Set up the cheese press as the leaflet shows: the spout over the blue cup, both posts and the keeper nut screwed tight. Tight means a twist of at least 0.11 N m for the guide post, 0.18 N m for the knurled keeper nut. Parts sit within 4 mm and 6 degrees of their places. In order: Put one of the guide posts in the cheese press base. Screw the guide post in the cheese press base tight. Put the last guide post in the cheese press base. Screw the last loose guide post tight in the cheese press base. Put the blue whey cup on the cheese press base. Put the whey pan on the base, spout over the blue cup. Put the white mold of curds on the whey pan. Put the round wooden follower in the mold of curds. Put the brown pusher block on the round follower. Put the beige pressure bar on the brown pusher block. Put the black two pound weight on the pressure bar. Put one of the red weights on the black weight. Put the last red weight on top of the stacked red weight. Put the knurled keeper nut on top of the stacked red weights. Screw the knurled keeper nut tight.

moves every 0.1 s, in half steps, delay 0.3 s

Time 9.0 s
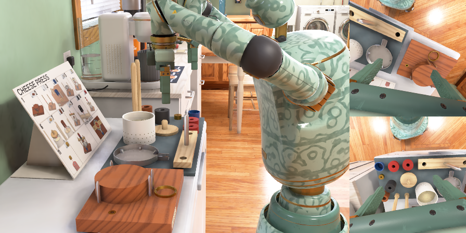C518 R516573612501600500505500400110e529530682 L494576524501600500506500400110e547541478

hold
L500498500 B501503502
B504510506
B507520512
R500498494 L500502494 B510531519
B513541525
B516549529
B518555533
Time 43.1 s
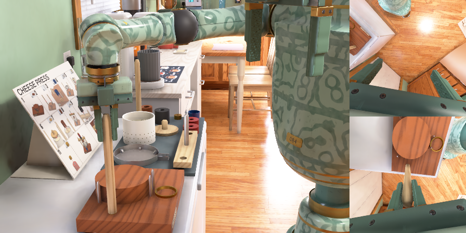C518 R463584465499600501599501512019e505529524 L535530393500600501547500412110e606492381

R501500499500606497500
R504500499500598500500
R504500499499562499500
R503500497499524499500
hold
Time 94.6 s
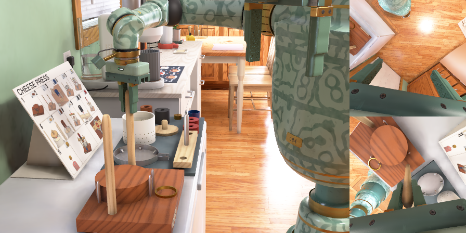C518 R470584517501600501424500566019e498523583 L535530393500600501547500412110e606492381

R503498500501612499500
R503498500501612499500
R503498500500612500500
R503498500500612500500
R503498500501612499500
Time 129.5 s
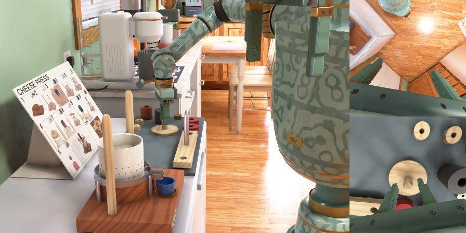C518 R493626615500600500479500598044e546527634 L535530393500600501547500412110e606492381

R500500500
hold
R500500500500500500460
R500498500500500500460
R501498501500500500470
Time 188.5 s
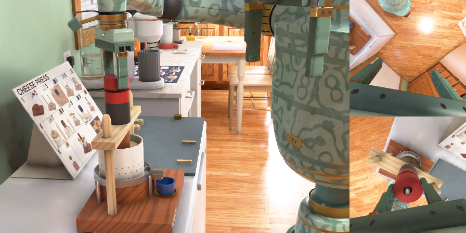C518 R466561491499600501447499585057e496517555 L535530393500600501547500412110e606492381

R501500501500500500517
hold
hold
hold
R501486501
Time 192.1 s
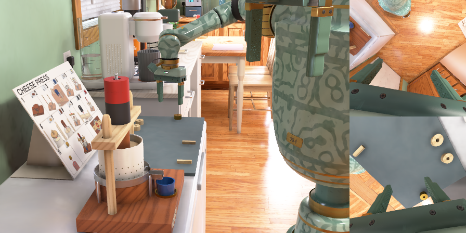C518 R499611627501600499415501553074e562525638 L536530393500600501547500412110e606492381

R518540580
R515530558500496500500
R508518534
R504508516
R501500504501500501500
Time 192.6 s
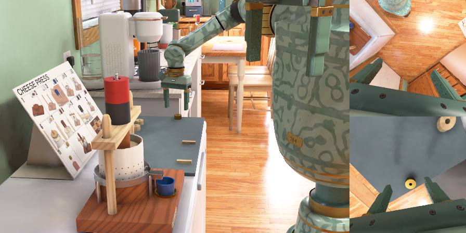C518 R504623650501600499412501548074e563528639 L535530393500600501547500412110e606492381

hold
hold
hold
hold
R499500499
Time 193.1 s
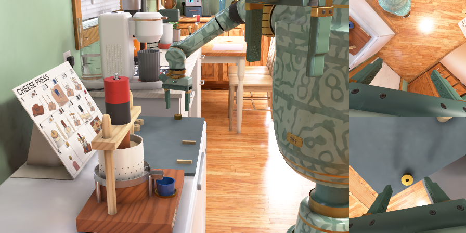C518 R505625653501600500412501547074e562528638 L535530393500600501547500412110e606492381

hold
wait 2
R501518499500500500472
R503536497
R500540497
R500532500
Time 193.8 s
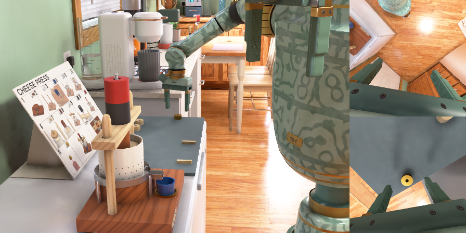C518 R505625653501600500412501547072e562528638 L535530393500600501547500412110e606492381

R501518501
R503506500
hold
hold
R500500500500500500460
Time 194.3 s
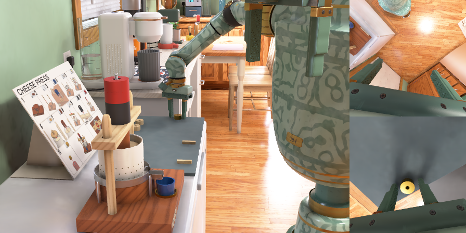C518 R505633653501600500412501547046e557530637 L535530393500600501547500412110e606492381

R500500500500500500460
R500498500500500500460
R500498500500500500490e503504503
R500496500500498500490e507504502
R499478493500496500490e516498502
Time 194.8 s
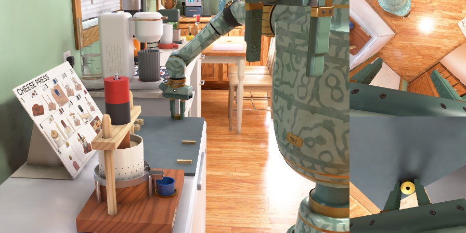C518 R505633653501600500412501547029e557530637 L535530393500600501547500412110e606492381

R497458483500490500500
R494444459500480500500
R486442433500468500500
R480444416501464499500
R478446408501464499500
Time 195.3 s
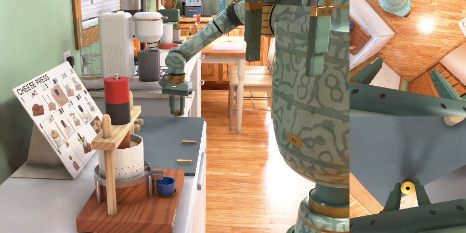C518 R505627650500600500409500542029e560530638 L535530393500600501547500412110e606492381

R479448403500466500500e493492498
R479450403499466499500e487502498
R479448403499466499500
R478448405499466501500
R480450405500466500500
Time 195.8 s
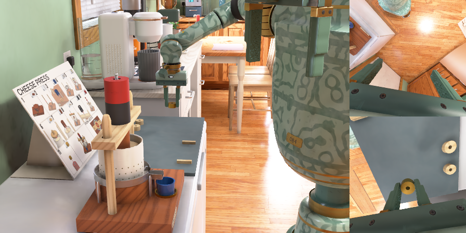C518 R499613627500600501401500511029e562525638 L535530393500600501547500412110e606492381

R479450403499466499500
R478450405499466499500
R478448405500466500500
R479448406500466500500
R479448403499466499500
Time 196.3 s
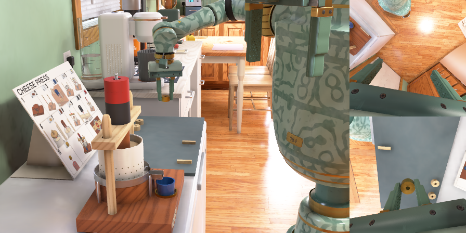C518 R493600602501600501402501480029e554525637 L535530393500600501547500412110e606492381

R479448403499466499500
R479448403499466501500
R479450406499466501500
R479448406500466500500
R479448406500466500500
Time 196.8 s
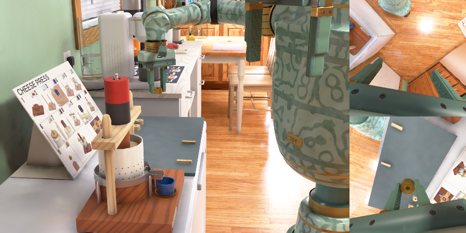C518 R487586577501600501413501451029e538527631 L535530393500600501547500412110e606492381

R479448403500466500500e428484436
R480448405500466500500
R479448406500468500500
R480448405499466499500
R480448405499466501500
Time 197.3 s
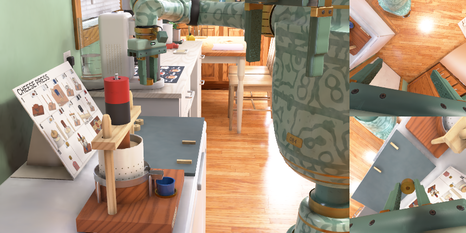C518 R481573552500600501433501426029e518527616 L535530393500600501547500412110e606492381

R480448405499466501500
R480448405499466501500
R479448406499466501500
R479448406500466500500
R480448405500466500500
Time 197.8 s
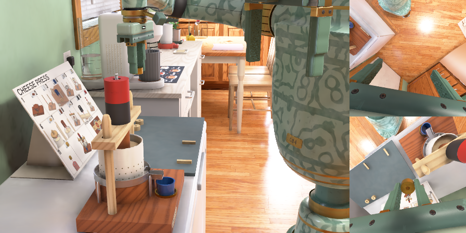C518 R475559527501600501459501409029e503519594 L535530393500600501547500412110e605492381

R482450406499466501500
R482456412499462501500
R482466420499462501500
R486488439499470501500
R491508462499482501500
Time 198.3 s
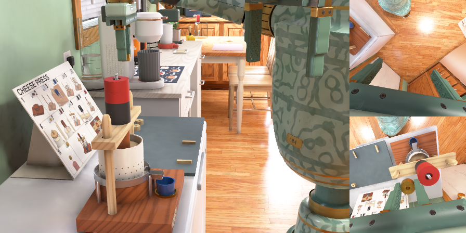C518 R469546502501600501489501401029e498507568 L535530393500600501547500412110e605492381

R495512486
R499506499
hold
hold
hold
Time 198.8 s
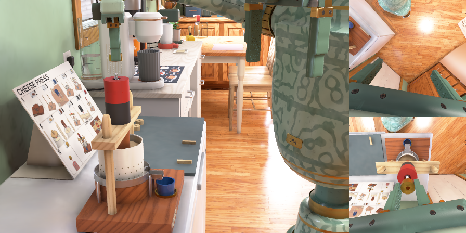C518 R466545490500600501508501400029e499504552 L535530393500600501547500412110e606492381

R500510500e496514501
R499520501
R499524501
R501524501
R501522501
R501522501
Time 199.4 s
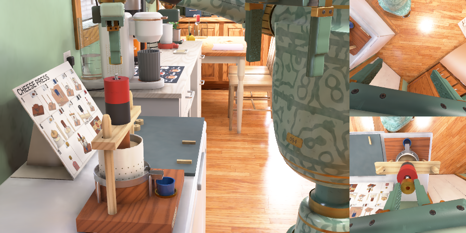C518 R466547490500600501508501400029e498506553 L535530393500600501547500412110e606492381

R500518500
R500514500
hold
hold
R500502500
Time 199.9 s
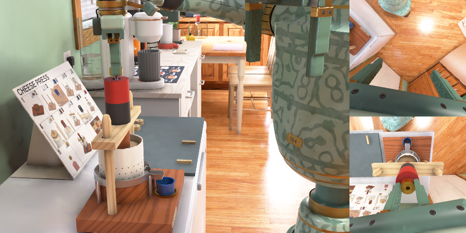C518 R466553490500600501508501400029e497510554 L535530393500600501547500412110e606492381

R500502500499506501500
R500502500499544501500
R500502500500584500500
R500502500500604500500
R500502500500610500500e497524500
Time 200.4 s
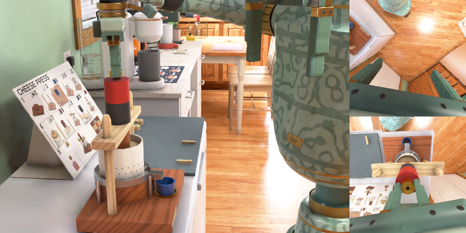C518 R466554491500600501503501400029e497511554 L536530393500600501547500412110e606492381

R501502501500610500500
R501502501500610500500
R501502501500610500500
R501502501500610500500
R501502501500610500500
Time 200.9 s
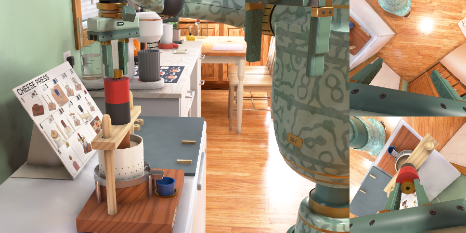C518 R466554490500600501421500439029e497514554 L535530393500600501547500412110e606492381

R501502501500610500500e499506499
R501502501500610500500
R501502501500610500500e500496500
R501502501500610500500
R501502501500610500500e500500500
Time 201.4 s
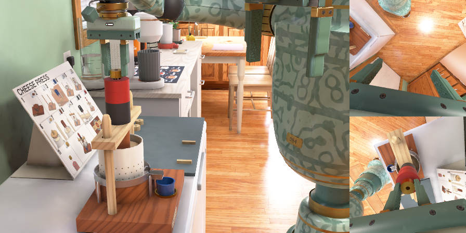C518 R466554490499600501406499533029e496517553 L535530393500600501547500412110e606492381

R501502501500610500500e499500499
R501502501500608500500
R501502501500608500500e499502499
R503502500500608500500
R503502500500610500500e500500500
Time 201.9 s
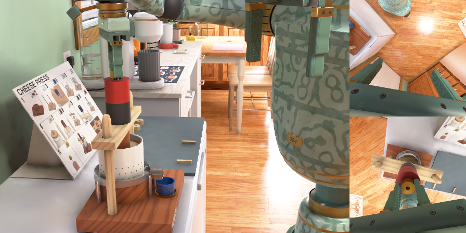C518 R466554491499600501476499597029e496517553 L535530393500600501547500412110e606492381

R503502500500610500500e500498500
R500502500499608499500
R501502499499608499500e500498500
R501502499500608500500
R503502500500610500500e499500499
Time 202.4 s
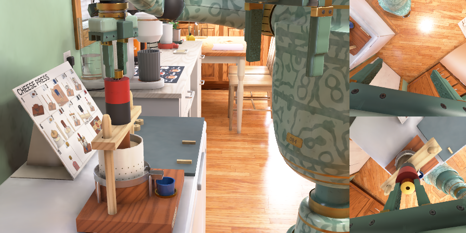C518 R466554491499600501568500573029e496517553 L535530393500600501547500412110e606492381

R501502501500610500500e499498499
R500502500500608500500
R500502500500608500500
R500502500500608500500
R500502500500608500500
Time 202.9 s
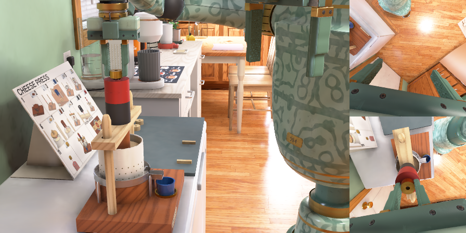C518 R466554491500600501598501482029e496517553 L535530393500600501547500412110e606492381

R500502500500602500500
R500502500500566500500
hold
R500502500500504500500
hold
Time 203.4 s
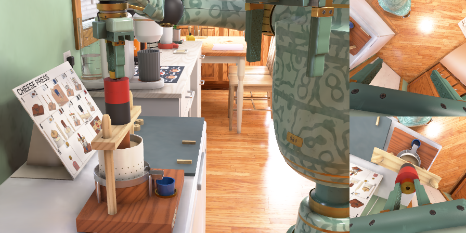C518 R466554491500600501544501410029e496521552 L536530393500600501547500412110e606492381

R500502500500500500515
R500500500500500500509
R500498500500492500500
R503496500500454500500
R503498500500414500500
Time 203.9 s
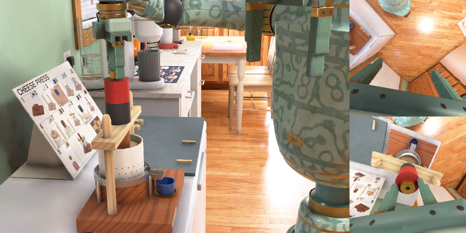C518 R466555491500600501539501408044e496521552 L535530393500600501547500412110e606492381

R501498501500394500500
R500498500500392500500
R500498500500392500500
R501498501500390500500
R501498501500390500500
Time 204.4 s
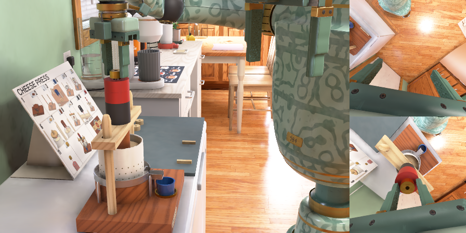C518 R466555491500600501585501448038e496518553 L535530393500600501547500412110e606492381

R501498501500392500500
R500498500500392500500
R500500500500390500500
R500498500500392500500
R501498501500392500500
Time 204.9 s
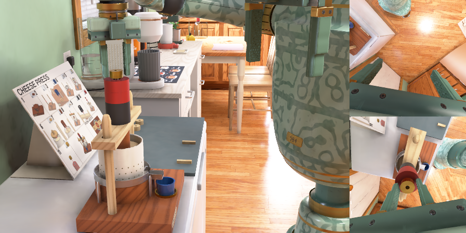C518 R466554491500600501590500543038e497513554 L535530393500600501547500412110e606492381

R501498501500390500500
R501500501500390500500
R501498499500392500500
R501498499500392500500
R501498501500392500500
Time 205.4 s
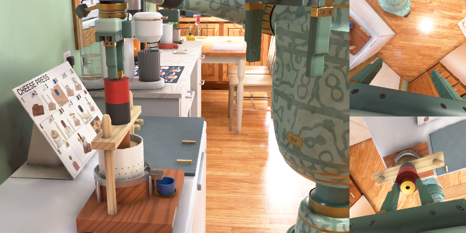C518 R466554491500600501512499599038e498509554 L535530393500600501547500412110e606492381

R501498501500392500500
R501498501500392500500
R500500500500390500500
R500500500501392499500e503498500
R500498500501392499500
